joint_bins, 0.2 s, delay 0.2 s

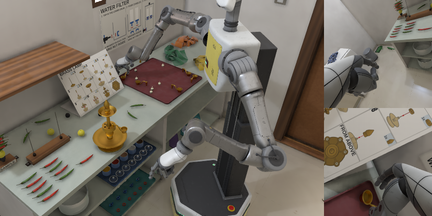R joints 44 79 -98 85 14 -33 96, 556 -649 63, -10 -28 -96, 95 -31 -1, 53, tips 13 16 134, 25 85 135, 7 86 135, -11 44 71. L joints -15 49 13 135 37 -85 30, 426 495 233, -5 3 -100, -98 -18 4, 0, tips 27 -85 102, 31 -119 131, 6 -43 70, -11 -41 64. Torso joints 842. Base. Camera 601 1301 1189, -14 -79 -60, -99 16 2

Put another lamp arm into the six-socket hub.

128 128 128 128 128 128 128 131 128 128 128 128 128 128 128 128 128 128 128 128 128 128 128 128 128 128 128 0 128 128 128 128 128 128 128 128 128 128 128 128 128 128 128 128
